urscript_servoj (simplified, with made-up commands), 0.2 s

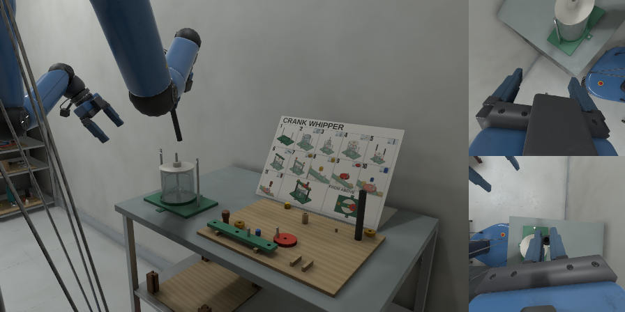R joints -33 29 91 22 -98 115, 519 166 318, 8 50 -86, 96 20 20, 16. L joints 42 -12 125 34 -99 -99, 393 328 233, 50 -30 -81, -83 -44 -35, 94. Torso joints 845. Base. Camera -197 -710 453, 74 62 -27, 65 -76 0
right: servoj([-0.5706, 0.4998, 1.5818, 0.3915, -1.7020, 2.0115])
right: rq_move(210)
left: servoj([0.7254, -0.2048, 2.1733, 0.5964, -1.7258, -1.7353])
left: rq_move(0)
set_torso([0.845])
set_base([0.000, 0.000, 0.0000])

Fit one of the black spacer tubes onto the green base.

right: servoj([-0.6109, 0.4959, 1.5627, 0.4319, -1.6857, 2.2619])
right: rq_move(255)
set_base([0.000, 0.000, -0.0001])
